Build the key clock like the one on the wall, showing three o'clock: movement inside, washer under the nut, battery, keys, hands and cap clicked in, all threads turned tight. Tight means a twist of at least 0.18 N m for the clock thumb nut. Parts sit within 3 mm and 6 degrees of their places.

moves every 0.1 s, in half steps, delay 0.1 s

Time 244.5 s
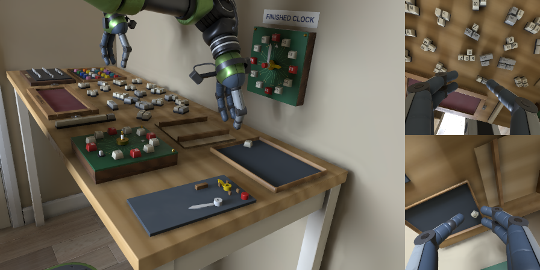C522 R525557423516597517464490593029t500477645i512523647m488523647e445480372 L434543512501600500577499436051t500534645i512466646m488467647e373480451

R558540534494450500500
R528526518
R510512508
R501502503501498498500
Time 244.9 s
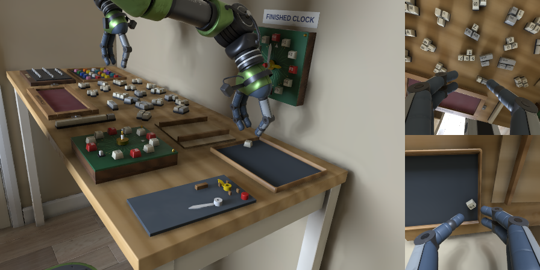C522 R535563429510598516440493580029t500477645i512523647m488523647e455479381 L435543512501600500577499436051t500534645i512466646m488467647e373480451

hold
hold
R498500499
hold
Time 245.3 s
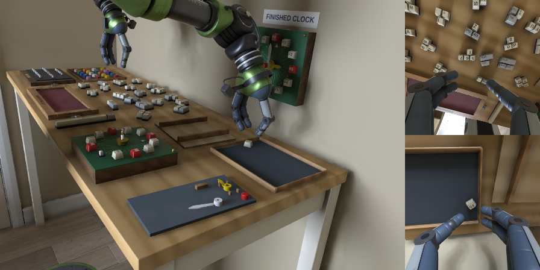C522 R535563429511598517439493579029t500477645i512523647m488523647e455479381 L434543512501600500577499436051t500534645i512466646m488467647e373480451

R499504496
R499512489
R500522487
R499528489
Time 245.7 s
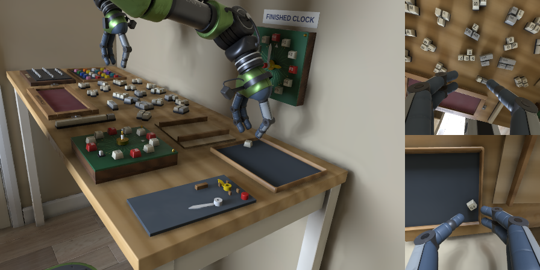C522 R535564428511598517439493579029t500477645i512523647m488523647e455479381 L434543512501600500577499436051t500534645i512466646m488467647e373480451

R503526492
R509516492
R515506492
R523502489
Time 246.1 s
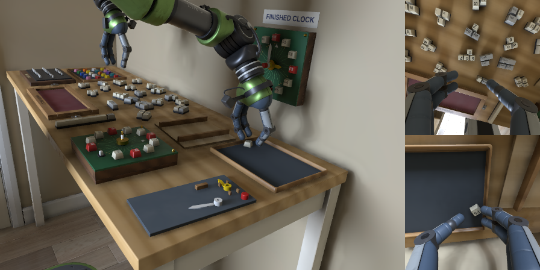C522 R536568427511598517439493579029t500477645i512523647m488523647e457479382 L434543512501600500577499436051t500534645i512466646m488467647e373480451

R525502487
R528500486
R521496488
R508490494
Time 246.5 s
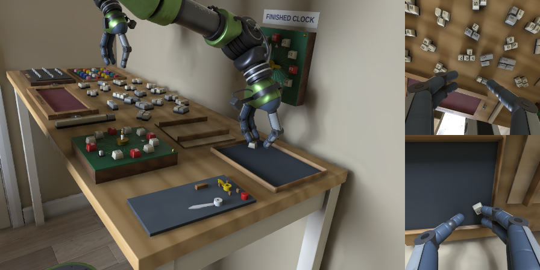C522 R540569425511598517439493579029t500477645i512523647m488523647e459478383 L434543512501600500577499436051t500534645i512466646m488467647e373480451

R496482501
R490480505
R487482508
R487486513
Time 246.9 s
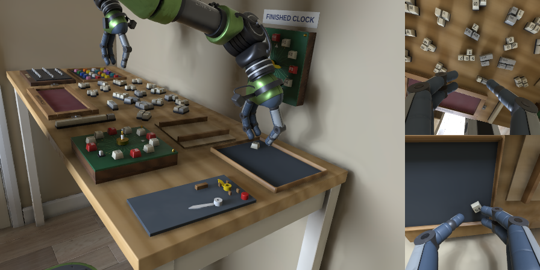C522 R540566425511598517439493579029t500477645i512523647m488523647e459478382 L435543512501600500577499436051t500534645i512466646m488467647e373480451

R489490513
hold
hold
hold
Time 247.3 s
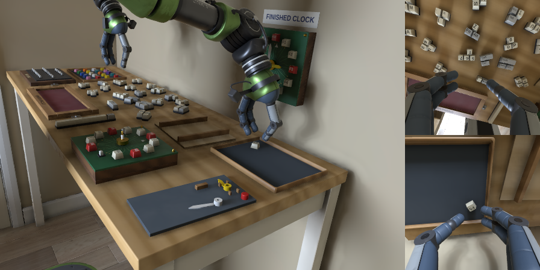C522 R539565427511598517439493579029t500477645i512523647m488523647e458478382 L434543512501600500577499436051t500534645i512466646m488467647e373480451

hold
R499514497500506500500t500503501i500495500m500496500
R499530497500512500500t500504501m500495500
R498534499t500504500i500495500m500495500
R498528499t500506500i500495500m500495500
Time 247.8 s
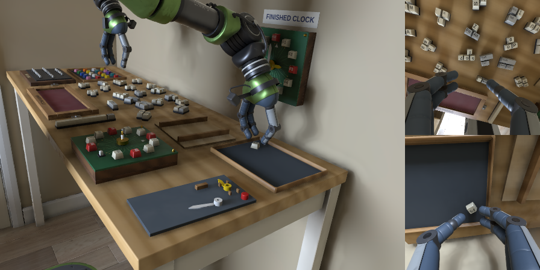C522 R539567427511598516442493581024t500479646i512520647m488520647e459478383 L434543512501600500577499436051t500534645i512466646m488467647e373480451

R498516499t500506500i500495500m500495500
Rt500505500i500495500m500495500
Rt500505500i500494500m500495500
Rt500506500i500494500m500495500
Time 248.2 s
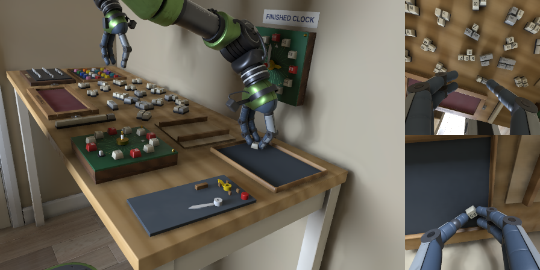C522 R539571427512598516444494582013t500484646i512514647m488514647e461477385 L434543512501600500577499436051t500534645i512466646m488467647e373480451

Rt500504500i500494500m500495500
R498502499t500500499i500499499m500495500
R498498499m500495500
R497492497t500503499i500497499m500497500
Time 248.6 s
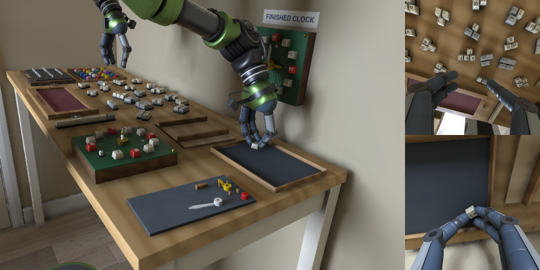C522 R539570427512598516444493582008t500486646i512512647m488508647e461477385 L434543512501600500577499436051t500534645i512466646m488467647e373480451

R487476494500502500500t500506499i500495499m500499499
R475462487500504500500t500509497i500492498m500497498
R445450475502510501500t500510496i500490496m500496497
R418448460501514503500i500489496
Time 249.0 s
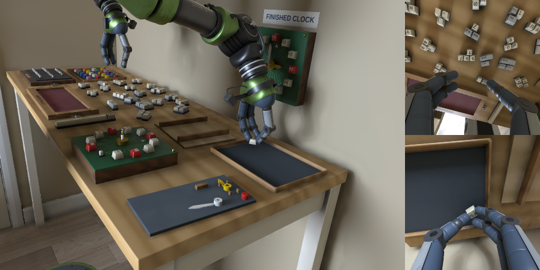C522 R536567426512598516445493583004t500488645i512513648m488505645e458478383 L435543512501600500577499436051t500534645i512466646m488467647e373480451

R390454449501518503500m500498499
R378464443501520503500i500488496
R368476440501522503500i500488495
R367486437501524503500
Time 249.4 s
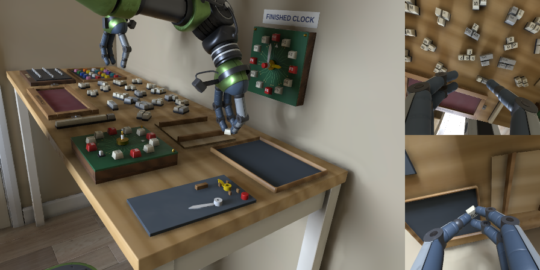C522 R518559418513598515454492588002t500489645i512513648m488503644e443480371 L434543512501600500577499436051t500534645i512466646m488467647e373480451

R365492436501524503500
R363494436501524503500
R363496436501522503500
R363496436503522503500
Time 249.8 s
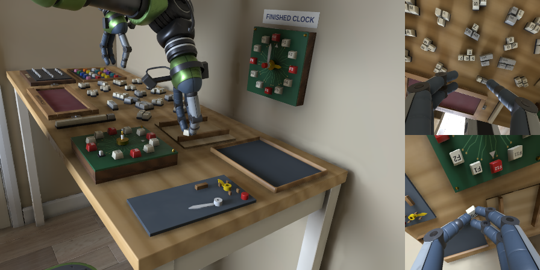C522 R495557408514598514467491594002t500489645i512513648m488502644e429478355 L434543512501600500577499436051t500534645i512466646m488467647e373480451

R364496438503522503500t500506498
R366496439503522503500
R372500441503522503500
R383504445501520504500
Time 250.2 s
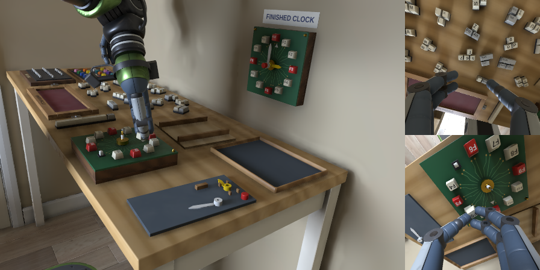C522 R475557399515598514478490597002t500489645i512513648m488502644e425472336 L434543512501600500577499436051t500534645i512466646m488467647e373480451

R411510458501516504500
R440514472
R468512487501506503500
R485508495
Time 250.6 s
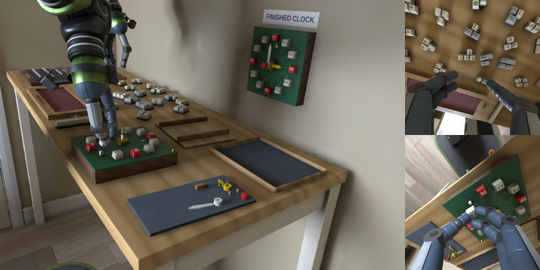C522 R458558390515598513489489599002t500489645i512513647m488502644e435467323 L434542511501600500577499436051t500534645i512466646m488467647e373480451

hold
hold
hold
R500500500
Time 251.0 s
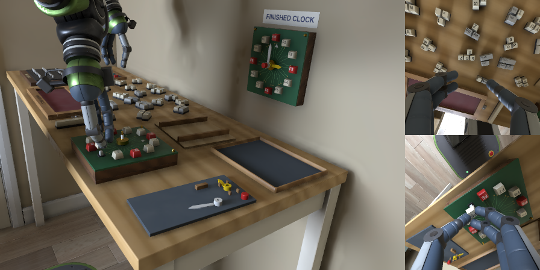C522 R456559390515598513490488599002t500489645i512513647m488502644e437467322 L434543512501600500577499436051t500534645i512466646m488467647e373480451

hold
R500504500506498502500t500510496i500485494m500498499
R500510500515494505500i500484493m500497499
R501514498519494506500
R501516498t500510496
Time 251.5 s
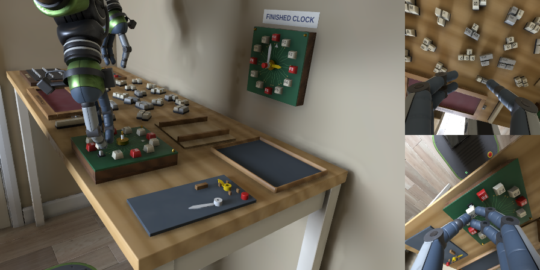C522 R457560390514598516489485598001t500489645i512513647m488501643e435466321 L434543512501600500577499436051t500534645i512466646m488467647e373480451

R499514497506498502500
R500514500502498501500
R500514500
R499516502
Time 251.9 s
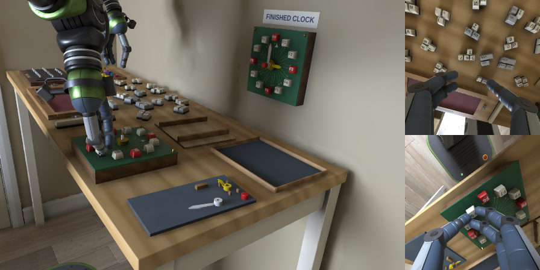C522 R457562390511597522487479597000t500489645i512513647m488500643e432465320 L434542511501600500577499436051t500534645i512466646m488467647e373480451

R500514500
R500514500
hold
R499510502
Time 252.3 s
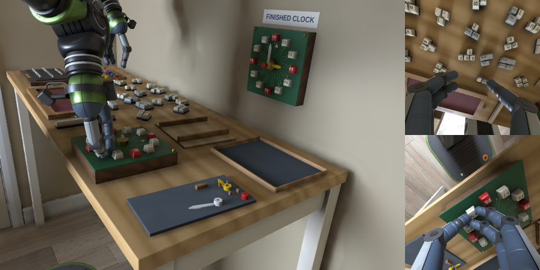C522 R457564390511597522487479597000t500490645i512513647m488500643e431466321 L434542511501600500577499436051t500534645i512466646m488467647e373480451

hold
Rt500508497
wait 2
R499498502t500504499i500492497
R499486502t500501500i500500501m500500501
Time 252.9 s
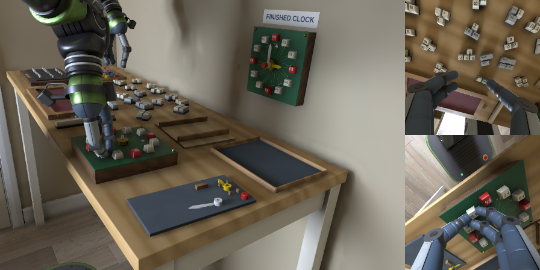C522 R457564390511597522487479597000t500490644i512514647m488500643e431466321 L434543511501600500577499436051t500534645i512466646m488467647e373480451

R499476502t500499500i500502500m500502500
R500470500t500498500i500503500m500503500
R500476500t500496500i500504500m500505500
Rt500490500i500508499m500515501
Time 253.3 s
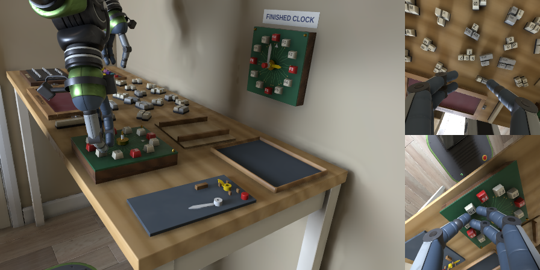C522 R457560390511597522487479597004t500488645i512516648m488502643e431465320 L434542511501600500577499436051t500534645i512466646m488467647e373480451

R498496499i500505499m500516502
Rt500494500m500514502
Rm500508502
Rt500498501
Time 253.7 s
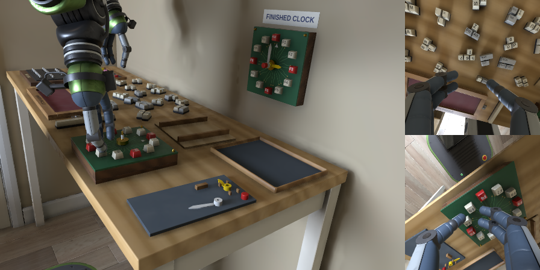C522 R457560390511597522487479597023t500479645i512521647m488518645e431465319 L434542511501600500577499436051t500534645i512466646m488467647e373480451

Rt500491503i500508502m500509503
Rt500475505i500525504m500526505
Rt500461503i500537503m500540503
Rt500460499i500544498m500541499
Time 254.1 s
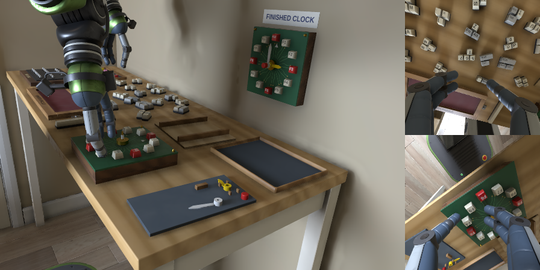C522 R457560390511597522487479597055t500463649i512536650m488535650e431465319 L434542511501600500577499436051t500534645i512466646m488467647e373480451

Rt500469495m500532495
Ri500518496m500518496
hold
Rt500497499
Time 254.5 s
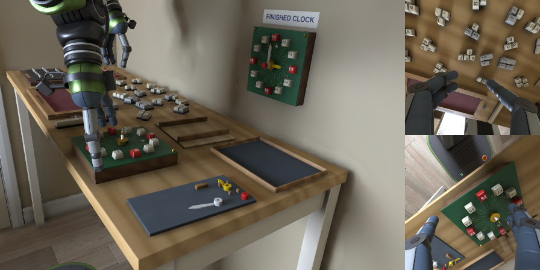C522 R457560390511597522487479597126t500427646i512573647m488572647e431465319 L434542511501600500577499436051t500534645i512466646m488467647e373480451

R501500498500502500500t500504500i500497500m500496500
R509500497500510500500t500512500i500488500m500488500
R521500494500518500500t500512500
R532500492498528499500t500511499i500491499m500490499
R537500489499532497500t500511499i500491499m500490499
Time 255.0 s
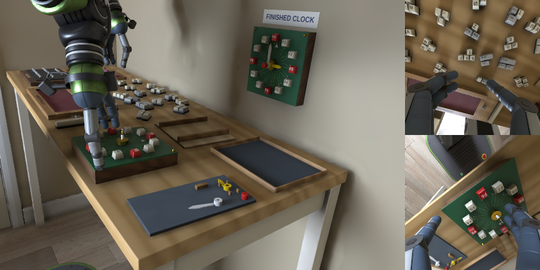C522 R458560390512597522491479597111t500436646i512564648m488563647e428465320 L434542511501600500577499436051t500534645i512466646m488467647e373480451

R541500490499536497500t500512500i500490500m500489500
R541500490499536497500t500513500i500489500m500502500
R544500489498536499500t500513496i500489500
R542502489496536499500t500512491i500489496m500507500
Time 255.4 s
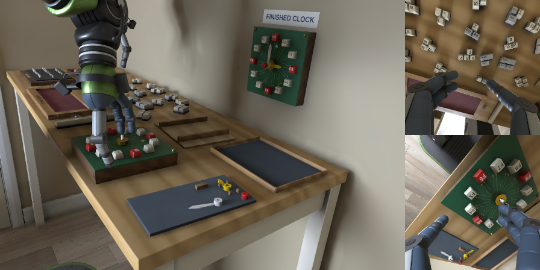C522 R465560388517597518511480597087t500449645i512553647m488554647e417466328 L434542511501600500577499436051t500534645i512466646m488467647e373480451

R542502489498536499500t500514485i500489492
R542500489496536499500t500512488i500487485
R542500489498536499500t500511492i500488487
R544500489498536499500t500510497i500489492
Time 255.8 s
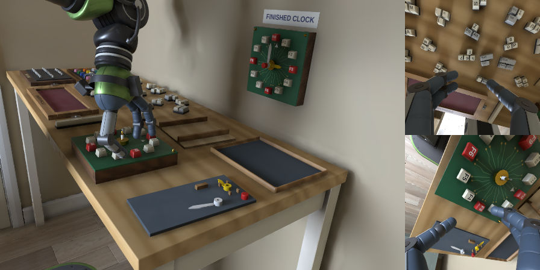C522 R472560386520597513531481593065t500467632i512537639m488561647e411469338 L434542512501600500577499436051t500534645i512466646m488467647e373480451

R542500489498538499500t500511499i500490497
R542500489496538499500t500505500i500489499
R544500489496536499500t500505500i500495500
R542500489498536499500i500495500
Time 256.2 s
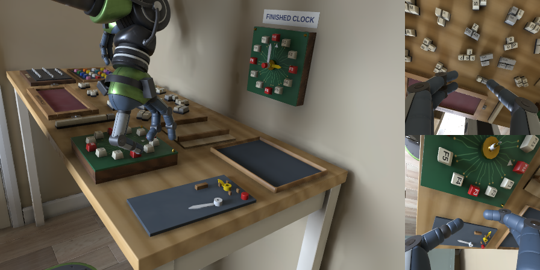C522 R480560384523597507551482584047t500478629i512524631m488561647e411472347 L434543512501600500577499436051t500534645i512466646m488467647e373480451

R544500489498536499500t500502499i500500499m500498500
R542500489498536499500t500504498i500497499m500493501
R542500489498536499500t500501500i500498500m500493500
R542500489498536499500t500500501m500489500
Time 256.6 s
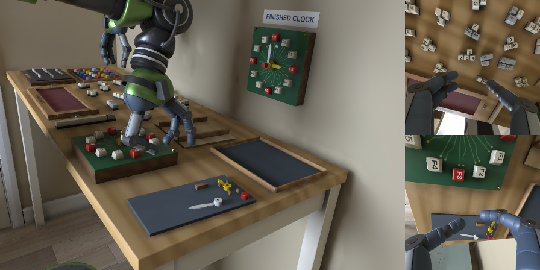C522 R487560382524597501568483571041t500481629i512520630m488559647e415475355 L434543512501600500577499436051t500534645i512466646m488467647e373480451

R544500489498536499500m500490499
R544500489497536501500m500489497
R544498489497536501500m500488491
R542500489497536501500m500487486
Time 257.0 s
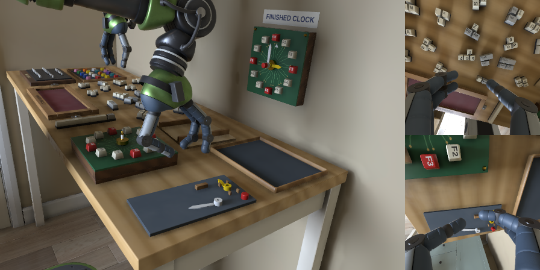C522 R495560380523597494582484555034t500481629i512518631m488546646e420477361 L434543512501600500577499436051t500534645i512466646m488467647e373480451

R542500489497536501500m500488487
R542500489498536499500m500489492
R544500489498536499500m500490497
R542500489499536497500m500489499
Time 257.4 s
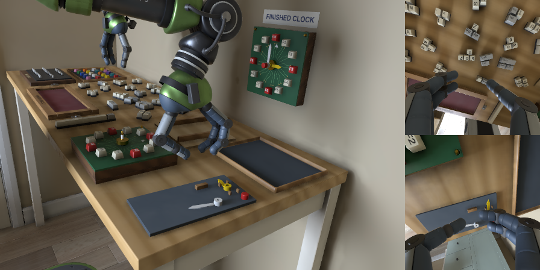C522 R502560378521597488592485537026t500481630i512518631m488530632e428479366 L434543512501600500577499436051t500534645i512466646m488467647e373480451

R542502489499536496500t500502499i500498499m500499499
R542502489499536496500t500505497i500496498m500499498
R542502489499536496500t500501500i500499500m500499500
R540504488500534500500t500502500i500499500m500496500
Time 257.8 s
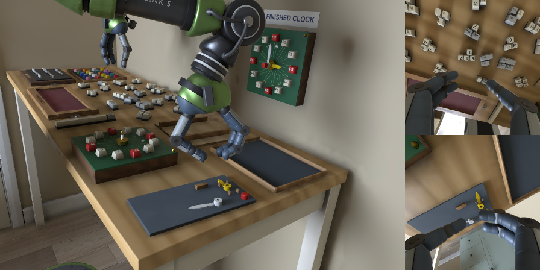C522 R510561376519597483597483516020t500483629i512517630m488524630e435480369 L434543512501600500577499436051t500534645i512466646m488467647e373480451

R533506490500530500500t500497502i500502501m500495501
R528510492499522502500
R514514496499514504500
R507518498500508506500
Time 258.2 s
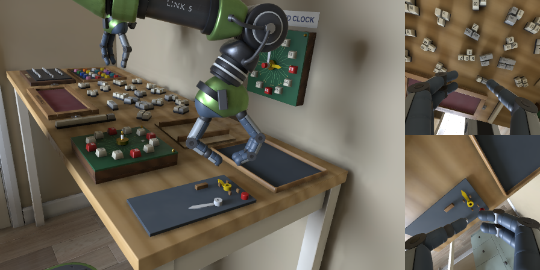C522 R516562374516597480599483498019t500482629i512517630m488519631e443480370 L435543512501600500577499436051t500534645i512466646m488467647e373480451

R501520498500502506500
R501522498
R498520499
R498514499500500500500
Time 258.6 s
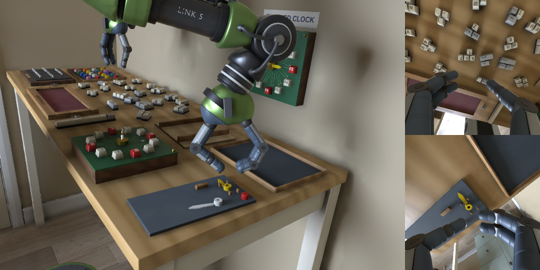C522 R517565374512597479599487495020t500481630i512518630m488518631e447480371 L434543512501600500577499436051t500534645i512466646m488467647e373480451

R498508499
hold
hold
hold
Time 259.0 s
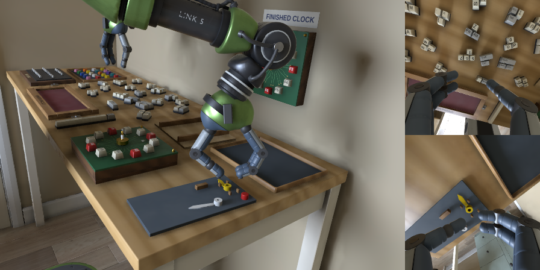C522 R517568374512597479599487495020t500481630i512518630m488518631e448480371 L434543512501600500577499436051t500534645i512466646m488467647e373480451

R496502499500486500500
R496506499500474500500
R496512499500474500500
R496516499
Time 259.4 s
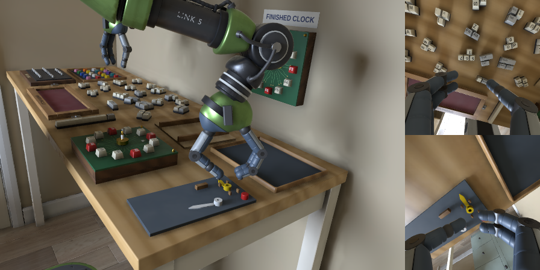C522 R517568374514597480599487504020t500481630i512518630m488518631e448480371 L435543512501600500577499436051t500534645i512466646m488467647e373480451

R498518499
R498520499
R500518500
R498514499
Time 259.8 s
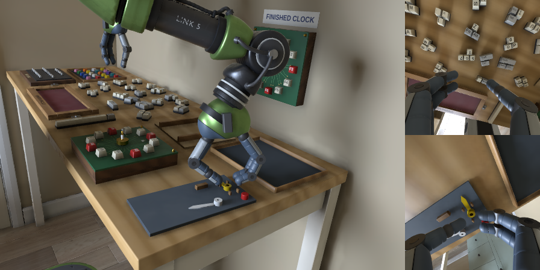C522 R517572374514597481599487508020t500481630i512518630m488518631e448480371 L434543512501600500577499436051t500534645i512466646m488467647e373480451

R498508499
hold
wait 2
Rt500505500i500496500m500496500
Ri500495500m500495500
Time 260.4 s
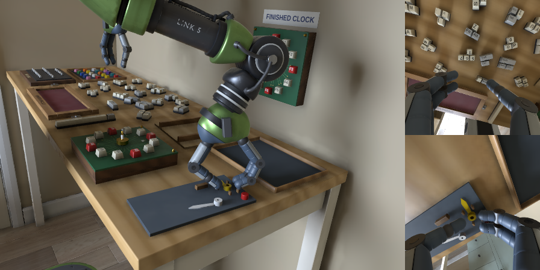C522 R517573374514597481599487508020t500481630i512518630m488518631e449480372 L434543512501600500577499436051t500534645i512466646m488467647e373480451

Rt500505500m500495500
Rt500505500i500495500m500495500
Rt500505500i500495500m500495500
Rt500505500i500495500m500495500
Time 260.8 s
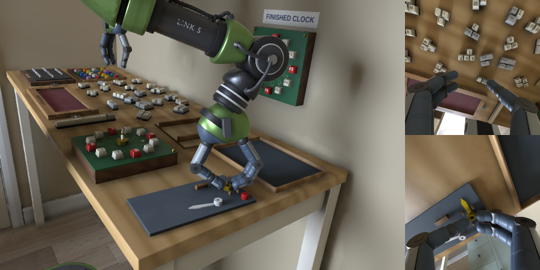C522 R517573374514597481599487508009t500487630i512513630m488513631e449480372 L434543512501600500577499436051t500534645i512466646m488467647e373480451

Rt500500499i500501500m500495500
Ri500501500m500495500
Rt500502499i500498499m500500499
Rt500504499i500496499m500500499
